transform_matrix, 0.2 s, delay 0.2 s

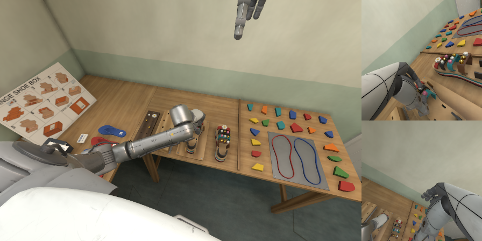R 546 69 623, 0 0 -100, 100 0 0, 104, tips 9 -10 133, 25 112 135, 7 113 135, -11 113 131. L 596 148 96, 6 -1 -100, -96 26 -6, 11, tips 16 -31 122, 18 -71 124, 7 -47 76, -11 -44 68. Base. Head 24 52. Camera 125 32 763, 56 25 -79, 41 -91 0
right matrix: 0.000 1.000 -0.003 0.546 1.000 0.000 -0.002 0.069 -0.002 -0.003 -1.000 0.623; gripper: 0.104; thumb: 0.009 -0.010 0.133; index: 0.025 0.112 0.135; middle: 0.007 0.113 0.135; ring: -0.011 0.113 0.131
left matrix: -0.264 -0.962 0.064 0.596 -0.964 0.264 -0.013 0.148 -0.005 -0.065 -0.998 0.096; gripper: 0.011; thumb: 0.016 -0.031 0.122; index: 0.018 -0.071 0.124; middle: 0.007 -0.047 0.076; ring: -0.011 -0.044 0.068
base: 0.000 0.000 0.000
head: 0.422 0.902

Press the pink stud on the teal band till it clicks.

right matrix: 0.000 1.000 -0.004 0.545 1.000 0.000 -0.002 0.070 -0.002 -0.004 -1.000 0.623
left matrix: -0.259 -0.956 0.138 0.591 -0.962 0.243 -0.122 0.161 0.083 -0.164 -0.983 0.123; gripper: 0.012; index: 0.018 -0.070 0.123; middle: 0.007 -0.047 0.080; ring: -0.011 -0.043 0.071
